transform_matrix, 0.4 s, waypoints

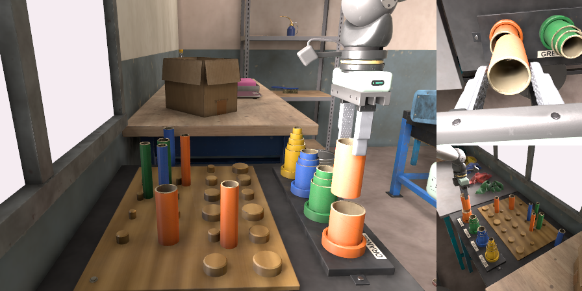R 475 181 204, -1 0 -100, 1 -100 0, 49. Base. Camera 723 696 363, -4 -95 -30, -100 4 0
matrix: 1.000 0.006 -0.008 0.475 0.006 -1.000 0.003 0.181 -0.008 -0.003 -1.000 0.204; gripper: 0.049
base: 0.000 0.000 0.000

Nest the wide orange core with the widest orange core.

matrix: 1.000 0.007 -0.009 0.471 0.007 -1.000 0.006 0.189 -0.009 -0.007 -1.000 0.186; gripper: 0.047
